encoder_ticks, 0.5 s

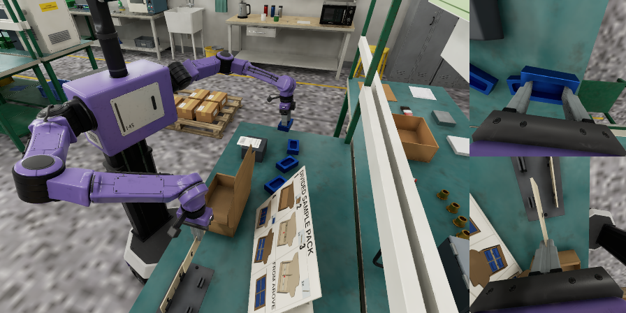R joints 96 35 71 87 -58 -89 -33, 552 -155 138, 0 0 -100, -94 -34 0, 2. L joints 138 91 29 77 -64 -83 23, 429 650 121, 12 3 -99, -22 97 0, 59. Torso joints 798. Base. Camera 916 -433 820, -48 61 -63, 79 61 0
3145,2442,2853,3039,1390,1038,1675,2,3619,3089,2379,2925,1318,1103,2307,59,798,0,0,2048

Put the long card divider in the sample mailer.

3158,2238,2851,3069,1399,1066,1889,0,3623,3093,2384,2928,1315,1095,2311,69,797,0,0,2048
